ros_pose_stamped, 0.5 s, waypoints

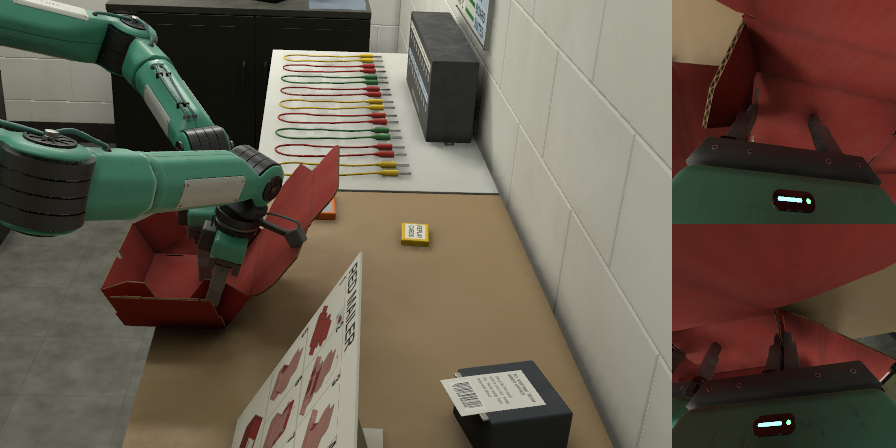R 607 -59 59, -28 1 -96, -4 -100 0, 2. L 577 127 15, 1 0 -100, 0 -100 0, 75. Base. Camera 736 -1268 773, 4 90 -44, 100 -3 4
right_pose: {position: {x: 0.6067, y: -0.0588, z: 0.0585}, orientation: {x: -0.990, y: 0.019, z: 0.140, w: 0.002}}
right_gripper: {position: 0.0020}
left_pose: {position: {x: 0.5773, y: 0.1270, z: 0.0149}, orientation: {x: -1.000, y: 0.001, z: -0.003, w: 0.000}}
left_gripper: {position: 0.0750}
base: {forward: 0.0000, left: 0.0000, turn_left: 0.000}

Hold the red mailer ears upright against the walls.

right_pose: {position: {x: 0.5868, y: -0.0586, z: 0.0410}, orientation: {x: -0.995, y: 0.018, z: -0.097, w: -0.007}}
right_gripper: {position: 0.0001}
left_pose: {position: {x: 0.5759, y: 0.1315, z: 0.0020}, orientation: {x: -1.000, y: 0.001, z: 0.001, w: 0.004}}
left_gripper: {position: 0.0752}
base: {forward: 0.0001, left: 0.0001, turn_left: 0.000}
